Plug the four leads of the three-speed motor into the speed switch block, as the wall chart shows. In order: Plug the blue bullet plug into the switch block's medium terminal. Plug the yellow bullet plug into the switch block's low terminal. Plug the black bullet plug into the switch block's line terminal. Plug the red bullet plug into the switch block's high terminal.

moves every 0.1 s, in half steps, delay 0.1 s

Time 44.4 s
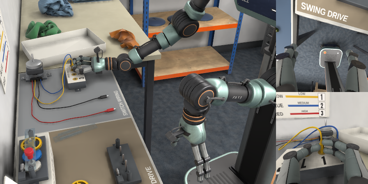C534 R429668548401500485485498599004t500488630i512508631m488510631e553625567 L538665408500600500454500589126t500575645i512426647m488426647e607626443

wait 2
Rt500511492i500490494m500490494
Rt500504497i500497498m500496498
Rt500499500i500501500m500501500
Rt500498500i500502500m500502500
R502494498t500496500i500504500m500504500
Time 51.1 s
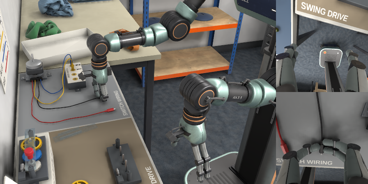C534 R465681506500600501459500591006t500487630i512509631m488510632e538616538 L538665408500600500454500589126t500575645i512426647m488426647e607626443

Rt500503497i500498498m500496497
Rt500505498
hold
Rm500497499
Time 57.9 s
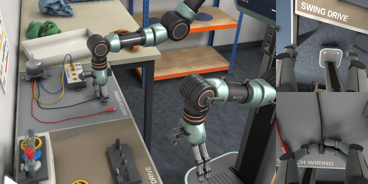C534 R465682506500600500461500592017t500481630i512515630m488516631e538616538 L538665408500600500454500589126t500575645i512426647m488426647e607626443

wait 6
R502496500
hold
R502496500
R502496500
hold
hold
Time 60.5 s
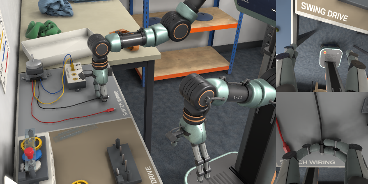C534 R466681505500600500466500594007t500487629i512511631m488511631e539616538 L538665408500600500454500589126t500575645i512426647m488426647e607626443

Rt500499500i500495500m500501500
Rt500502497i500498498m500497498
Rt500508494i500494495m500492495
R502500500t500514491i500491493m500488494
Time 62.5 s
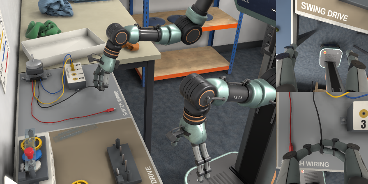C534 R462671510461590480465505594004t500488630i512508630m488510631e555627556 L539665408500600500454500589126t500575645i512426647m488426647e607626443

R454472551466492553500
R447472557469492555500
R444476559475496558500
R445482557483504560500
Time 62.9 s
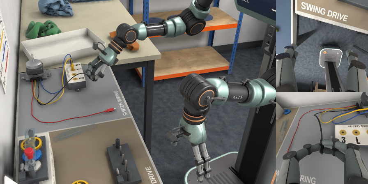C534 R452664519434563459457513589004t500488630i512508630m488510631e562625578 L538665408500600500454500589126t500575645i512426647m488426647e607626443

R445488555488512563500
R451492548493522560500
R458496539494530554500
R468498529496532544500
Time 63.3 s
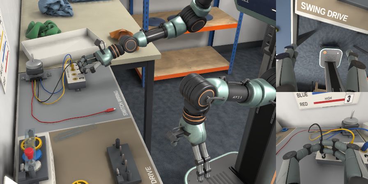C534 R440662531412527461460504592004t500488630i512508630m488510631e564625580 L538665408500600500454500589126t500575645i512426647m488426647e607626443

R475502524495532536500
R480502519498528524500
R485502514497520516500
R490502508499512508500
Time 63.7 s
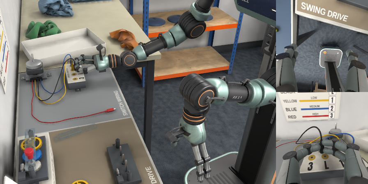C534 R434662537402502480480498598004t500488630i512508630m488510631e561627569 L538665408500600500454500589126t500575645i512426647m488426647e607626443

R497502504500506502500
hold
R502498500
hold
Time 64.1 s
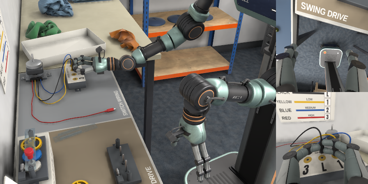C534 R432662538401499486486498599004t500488630i512508630m488510631e559627566 L538665408500600500454500589126t500575645i512426647m488426647e607626443

hold
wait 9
R502500498
R500504498500498500500
R500508498
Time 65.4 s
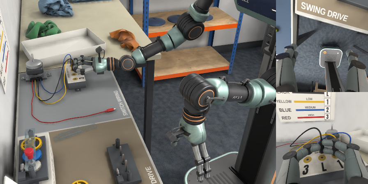C534 R432663538401499486486498599004t500488630i512508630m488510631e559627566 L538665408500600500454500589126t500575645i512426647m488426647e607626443

R500508498
R502508498
R502508498
R502508500
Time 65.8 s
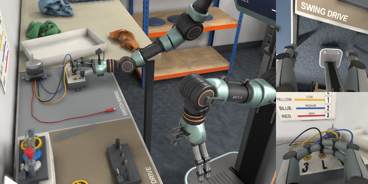C534 R432665538401499485485498599004t500488630i512508630m488510631e557627565 L538665408500600500454500589126t500575645i512426647m488426647e607626443

R502510500
R504514501
R506518501
R504520501
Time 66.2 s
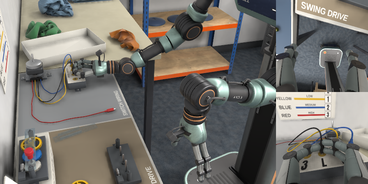C534 R432666538401498485485498599004t500488630i512508631m488510631e556626563 L539665408500600500454500589126t500575645i512426647m488426647e607626443

R506524501
R508524501
R508526501
R508528501
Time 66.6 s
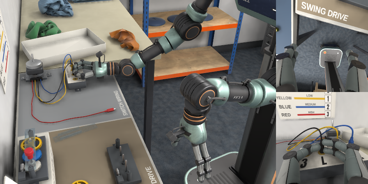C534 R432668538401497485485498599004t500488630i512508631m488510631e554626562 L539665408500600500454500589126t500575645i512426647m488426647e607625443

R508530501
hold
hold
R508524501
R508518501
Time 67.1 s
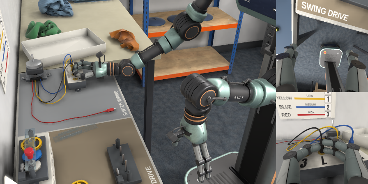C534 R432668538401497485485498599004t500488630i512508631m488510631e553626561 L539665408500600500454500589126t500575645i512426647m488426647e607625443

R506508501499500496500
R504500501
R504496499
R504494499
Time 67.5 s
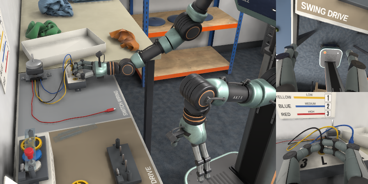C534 R432668538401499485485498599004t500488630i512508631m488510631e555626563 L538665408500600500454500589126t500575645i512426647m488426647e607626443

hold
hold
Rt500511493i500491495m500490495
Rt500504497i500497498m500496498
Rt500499500i500501500m500501500
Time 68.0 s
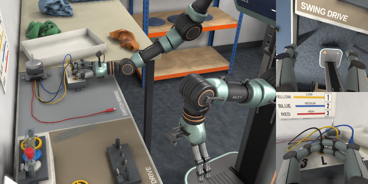C534 R432668538401499485485499599004t500488630i512508631m488510631e556627563 L538665408500600500454500589126t500575645i512426647m488426647e607626443

Rt500498500i500502500m500502500
Rt500496500i500504500m500503500
Rt500495500i500505500m500504500
Rt500494500i500508500m500507500
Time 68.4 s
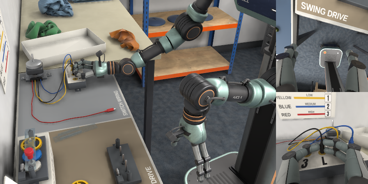C534 R432667538401499485485499599009t500485630i512511631m488512631e556627563 L538665408500600500454500589126t500575645i512426647m488426647e607626443

R502498500
hold
hold
hold
hold
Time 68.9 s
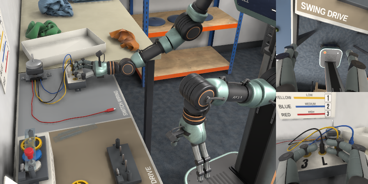C534 R432667538401499485485499599021t500480630i512518631m488519631e556627563 L538665408500600500454500589126t500575645i512426647m488426647e607626443

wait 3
R508496499
R516492499500496502500
R536488490500490500500
R553484479503482496500
R561484467505474485500
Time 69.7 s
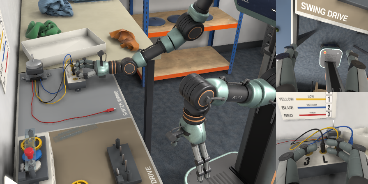C534 R435666537402499482482499598021t500480630i512518631m488519631e560627566 L538665408500600500454500589126t500575645i512426647m488426647e607626443

R559484456507466471500
R557486445508466459500
R557488435509470453500
R559488423509476451500
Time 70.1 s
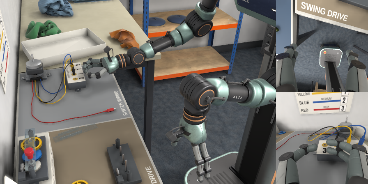C534 R447665528409518462462500592021t500480630i512518631m488519631e570628577 L538665408500600500454500589126t500575645i512426647m488426647e607626443

R562490416509480449500
R561498414513488450500
R557502411517494450500
R551504412524500449500
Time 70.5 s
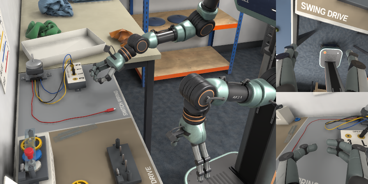C534 R459664512427550454451509587021t500480630i512518631m488519631e572629575 L538665408500600500454500589126t500575645i512426647m488426647e607626443

R545508419527502450500
R537510430529502451500
R532514437532500449500
R526514450534498449500
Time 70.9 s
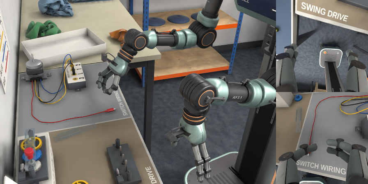C534 R469667495449579466456510589021t500480630i512518631m488519631e568631552 L538665408500600500454500589126t500575645i512426647m488426647e607626443

R520514457536498448500
R514516468533498453500
R511516472530498459500
R510520481522500467500
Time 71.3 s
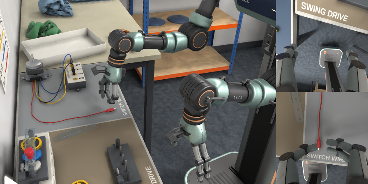C534 R473671486481597487457504590021t500480630i512518631m488519631e554623531 L538665408500600500454500589126t500575645i512426647m488426647e607626443

R508518487517500475500
R507516497509500485500
R502506498503500492500
R502502500
